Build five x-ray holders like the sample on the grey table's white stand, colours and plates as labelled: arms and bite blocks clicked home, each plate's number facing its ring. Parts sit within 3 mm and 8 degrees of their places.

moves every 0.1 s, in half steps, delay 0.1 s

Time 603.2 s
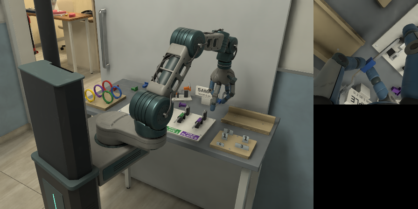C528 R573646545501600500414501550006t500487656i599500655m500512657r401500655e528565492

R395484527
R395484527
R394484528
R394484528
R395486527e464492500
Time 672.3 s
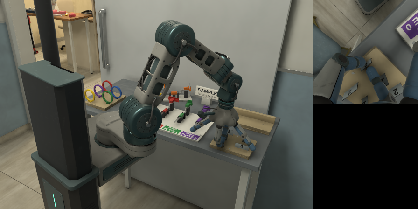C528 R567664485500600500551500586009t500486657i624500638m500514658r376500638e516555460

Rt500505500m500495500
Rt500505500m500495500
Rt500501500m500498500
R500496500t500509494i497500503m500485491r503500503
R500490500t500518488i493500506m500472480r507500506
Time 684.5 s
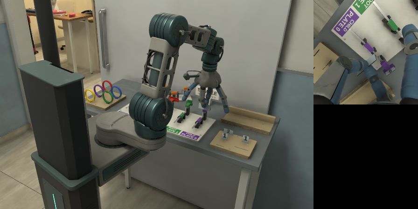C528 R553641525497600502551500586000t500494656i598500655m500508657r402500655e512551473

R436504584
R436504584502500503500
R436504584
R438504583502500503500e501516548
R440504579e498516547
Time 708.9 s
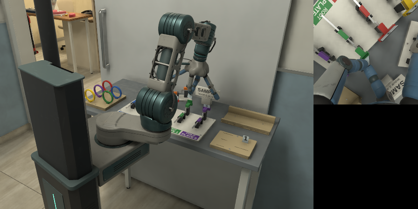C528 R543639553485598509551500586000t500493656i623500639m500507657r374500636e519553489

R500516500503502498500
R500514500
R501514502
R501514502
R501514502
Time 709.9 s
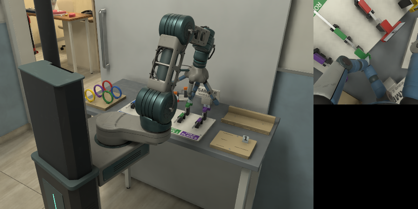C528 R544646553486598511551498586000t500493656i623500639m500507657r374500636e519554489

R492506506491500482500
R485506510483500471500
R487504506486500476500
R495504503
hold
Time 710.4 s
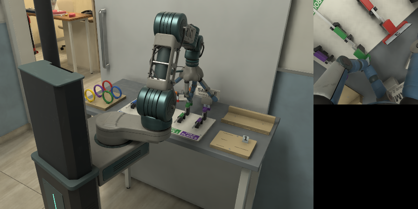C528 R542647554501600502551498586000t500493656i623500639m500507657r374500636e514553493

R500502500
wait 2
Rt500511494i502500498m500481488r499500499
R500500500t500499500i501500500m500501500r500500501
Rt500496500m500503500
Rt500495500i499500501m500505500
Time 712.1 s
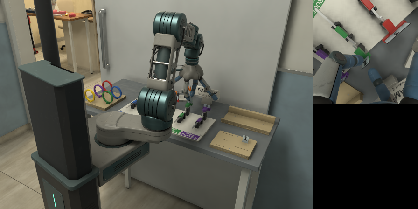C528 R542644554502600502551497586020t500481658i624500638m500519657r376500638e514553492

R528464467
R542476448
R554488433498500501500e507502459
R562500424e510504462
R565510420e513504465
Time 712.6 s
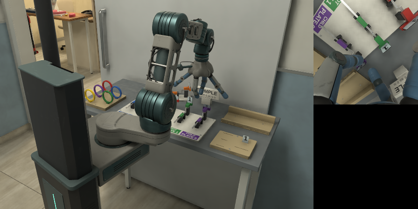C528 R553638541501600502551498586020t500481658i624500638m500519657r376500638e514551484

R567516421
R566520419
R566522419498500501500
R566522419
R567520421
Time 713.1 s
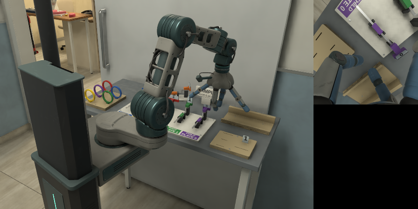C528 R570643520500600501551499586020t500481658i624500638m500519657r376500638e518553475

R566522419
R565522420
R562520424
R560520428497500499500
R548516442
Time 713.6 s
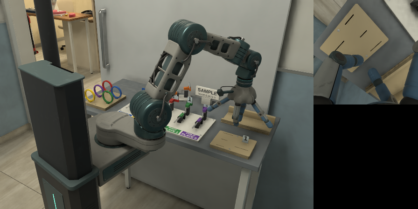C528 R588648498500600501551499586020t500481658i624500638m500519657r376500638e526556470

R532510462e519518485
R517504479e509512489
hold
hold
R499500503
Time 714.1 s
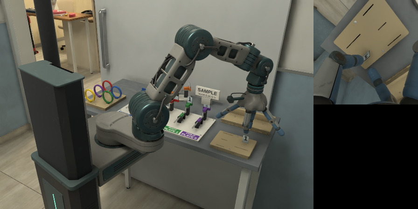C528 R594650491500600500550500586020t500481658i624500638m500519657r376500638e531559467

hold
R500504500
R500512500
R500524500
R500538500
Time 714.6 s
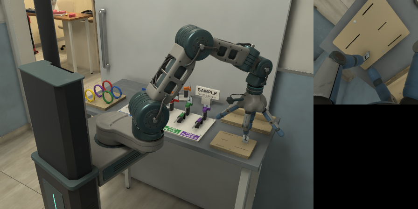C528 R594652491500600500551500586020t500481658i624500638m500519657r376500638e531559467

R501540502
R500530500
R498518501
hold
hold
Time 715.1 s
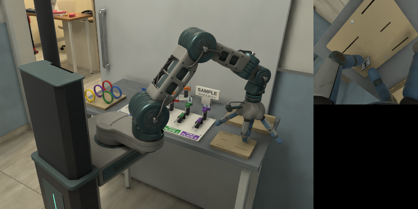C528 R594660491500600500551500586020t500481658i624500638m500519657r376500638e534562468

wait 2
Rt500506500m500496501
hold
Rt500506499m500495500
Rt500506500m500494500
Rt500505500m500494500
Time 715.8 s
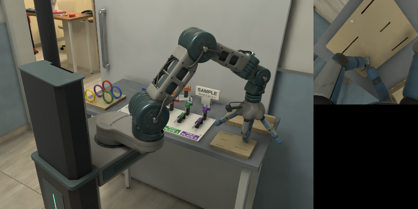C528 R594660491500600500551500586010t500486658i624500638m500516658r376500638e534562468

Rt500505500m500495500
Rt500505500m500494500
Rt500505498m500493497
Rt500513492i495500504m500479487r503500503
Rt500521484i493500506m500468474r506500506
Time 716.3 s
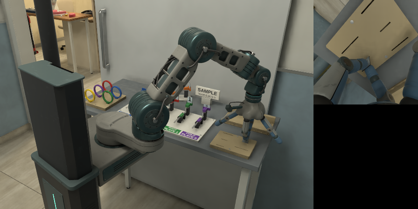C528 R594660491500600500551500586000t500493658i624500638m500510659r376500638e534562468

R500496500t500523483m500465471r507500506
R500488500i493500505m500465472r508500506
R500470500i493500505r507500506
R498448501i493500505r507500505
R492432506i493500505r507500505
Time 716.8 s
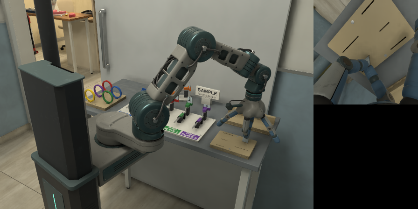C528 R594657491500600500551500586000t500494656i615500645m500508657r385500646e533561468

R486428512i493500505r507500504
R479430519501500502500i493500504r507500504
R470432527i493500504r506500504
R460440534i492500504r507500504
R451450542501500504500i493500504
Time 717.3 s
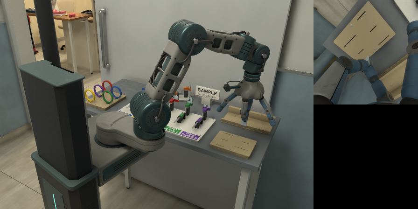C528 R590638495500600501551499586000t500494656i605500652m500508657r395500652e525555467

R445460551r502500501
R440466555501500504500r501500500
R432474560502498503500r501500500
R424480566503498505500
R420488571i499500500r503500501
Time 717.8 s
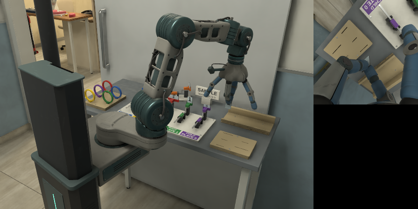C528 R574627509498600501550500586000t500494656i598500656m500508657r400500655e516551469

R419496573502500506500e481498508
R419502573e488500511
R420504571503500505500
R418508572503500505500
R418512572503500505500
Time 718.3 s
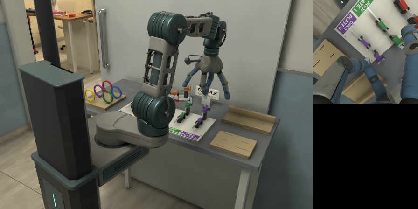C528 R552626528495600503550500586000t500494656i597500656m500508657r402500656e510549472

R420516571503500505500
R420516571503500505500
R421516572503500505500
R420516571
R420516571502500503500
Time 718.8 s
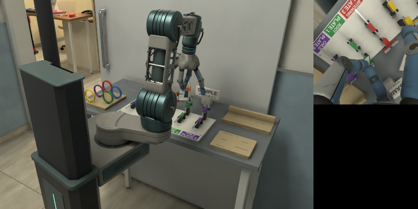C528 R531630547491600505551500586000t500494656i597500656m500508657r403500656e509549480

R420516571503500505500
R421516572
R421514572503500505500
R418514572
R420516571503500505500
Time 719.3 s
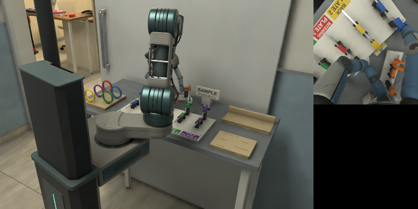C528 R509634567488599506551500586000t500494656i597500656m500508657r403500656e508550494

R423516568e487516559
R427514563504500502500
R440510550504498502500
R461508536
R480504521501500502500
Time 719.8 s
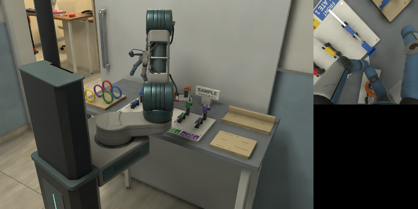C528 R488638585486599508550500586000t500494656i597500656m500508657r403500656e503554512

hold
R498500501501500502500
hold
hold
Rt500521487i514500492m500465472r486500492
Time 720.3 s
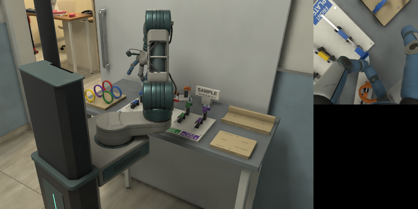C528 R486639587485598509551500586000t500494656i597500656m500508657r403500656e503554513

Ri515500492r485500492
Ri514500491r486500491
Rt500521486i514500490r486500490
Ri512500491r489500491
Ri513500489r488500490
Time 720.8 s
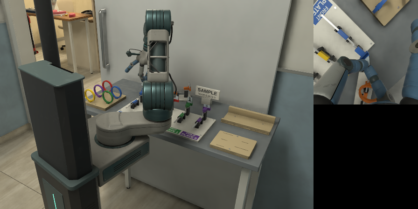C528 R486639587485598509551500586000t500494657i613500647m500508657r387500646e503554513

Rr492500493
hold
hold
R499508498503502498500
R498516497507502496500
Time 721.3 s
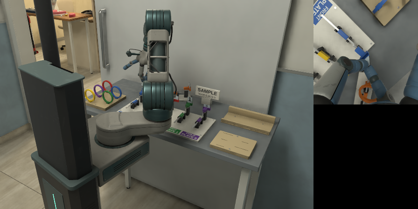C528 R486639587485598509551500586000t500494657i625500637m500508657r375500636e503554513

R498516497
R502512499
R502512503
R501514502
R501516502
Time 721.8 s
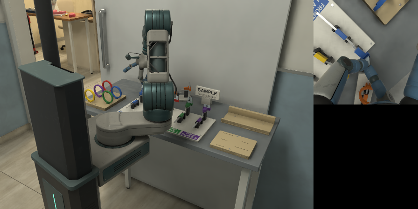C528 R486643587487598512551497586000t500494657i624500637m500508657r375500636e502554512

R501516502
R502510499
R503504498
R502502499
R500504500501500497500
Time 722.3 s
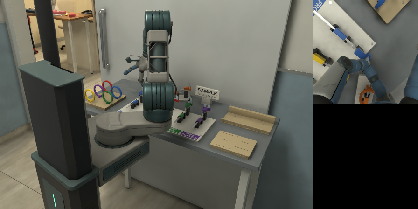C528 R487646587487598512551497586000t500494657i624500637m500508657r375500636e503554513

R492506506491500482500
R487506509483500471500
R486508507487500477500
R494506502495500489500
hold
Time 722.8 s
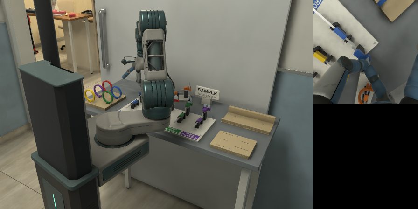C528 R485647588501600504551496586000t500494657i624500637m500508657r374500636e497555519

hold
hold
hold
Rt500516490m500472480
R500500500t500505497i501500500m500491494
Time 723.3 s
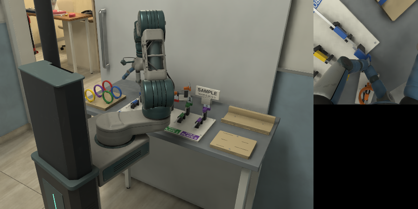C528 R485647587502600503551496586000t500494657i624500637m500508657r374500636e496556520

Rt500498500i501500500m500502500
Rt500495500i499500501m500505500
R500500500t500494500i500500499m500506500
Rt500487500i499500501m500511500r501500501
Rt500490500m500508500
Rm500505500
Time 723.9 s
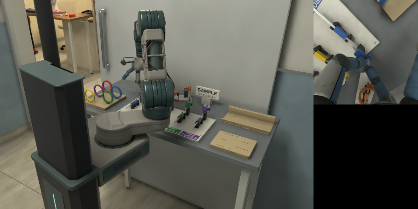C528 R485647587502600503551496586010t500486657i625500637m500515657r375500636e496556520

Rt500499501r501500501
R500498500t500501501m500499501
R500496500m500499500
R500488500m500499500
R498480501
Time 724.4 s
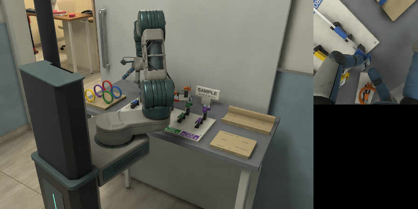C528 R485647587502600503551496586019t500481658i624500638m500519658r376500638e496555519

R489468502498496501500
R476462504498492501500
R458472506497484502500
R447486507495480503500
R454496507496484501500
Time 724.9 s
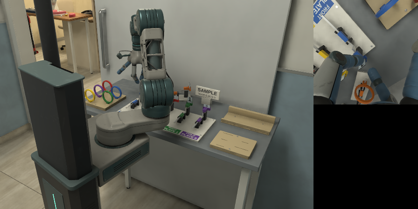C528 R478639588501600502543498590019t500481658i624500638m500519657r376500638e495554519

R469498504497488499500
R484498501
hold
hold
Rt500499500m500501500
Rt500489504i495500504m500511504r504500504
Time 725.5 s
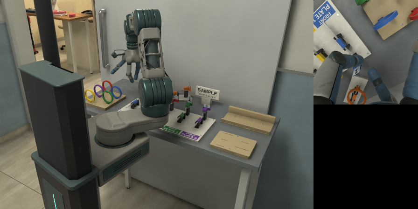C528 R473639589501600500536500593019t500481658i624500638m500519657r376500638e493555522

Rt500465507i486500511m500535507r514500511
Rt500443503i476500516m500556504r524500516
Rt500442497i474500516m500561498r526500516
Rt500458493m500546494r519500511
Rm500526493
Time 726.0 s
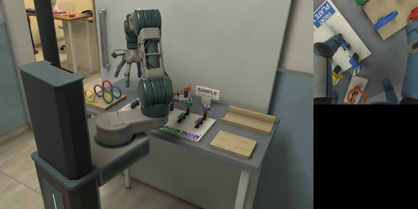C528 R473639589501600500536500593137t500420662i601500654m500576663r399500654e493555522

Rm500511496
hold
Rr501500500 B499500500
Ri499500500 B490500500
B475500500
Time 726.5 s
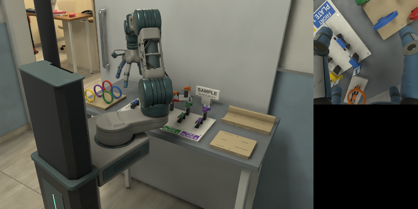C528 R473639589500600500536500593160t500407658i594500657m500593658r406500658e493555522

B463500500
B459500500
B464500500
B477500500
hold
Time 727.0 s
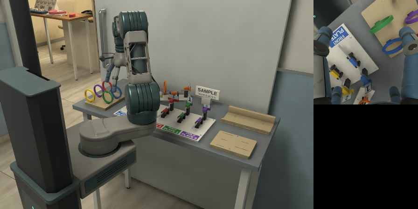C528 R460639574501600500536499593160t500407658i593500657m500593658r407500658e481555509

hold
hold
hold
R491500504500496500500t500504500i495500500m500495500r505500500
R480504513500490500500t500512500i488500500m500488500r512500500
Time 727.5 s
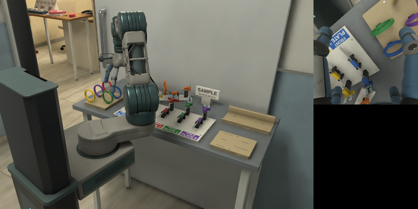C528 R459639574501600500536500593160t500407658i593500657m500593658r407500658e480555507

R461506524500480500500i488500500
R445506532500472500500t500510499i489500499m500489499r511500499
R430508542500466500500t500510499i489500499m500489499r511500499
R421510548500460500500t500511500i489500500m500489500r511500500
R419510547500458500500t500512500i488500500m500488500r512500500
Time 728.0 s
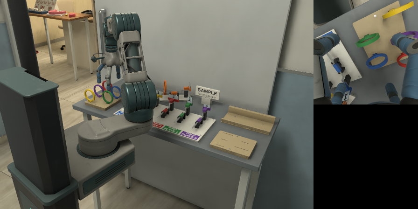C528 R446640582500600500513500599133t500424657i576500657m500576657r424500657e473558516

R420510546501460502500t500512500i487500500m500488500r513500500
R425510543503464501500t500512500i488500500m500488500r512500500
R436508538503468501500t500512500i488500500m500488500r512500500
R453506527500478500500t500512500i488500500m500488500r512500500
R472504516500486500500t500512500i488500500m500488500r512500500
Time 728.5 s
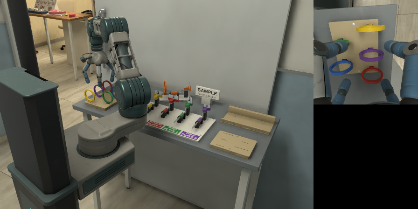C528 R426643594500600500479500598097t500443658i559500657m500559658r441500657e460564530

R488500508t500512500i488500500m500488500r512500500
Rt500512500i488500500m500488500r512500500
Rt500512500i488500500m500488500r512500500
Rt500512500i488500500m500488500r512500500
Rt500512500i488500500m500488500r512500500
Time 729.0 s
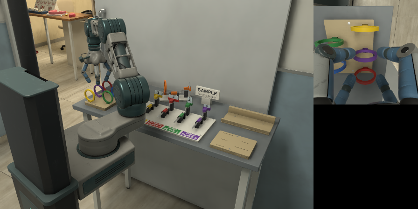C528 R424643595500600500475500597061t500462658i541500658m500542658r458500658e457566533

Rt500505500i488500500m500488500r512500500
Rt500505500i495500500m500495500r505500500
Rt500503500i495500500m500494500r505500500
Rt500505499i495500498m500495498r505500498
Rt500501500i498500500m500497500r503500500
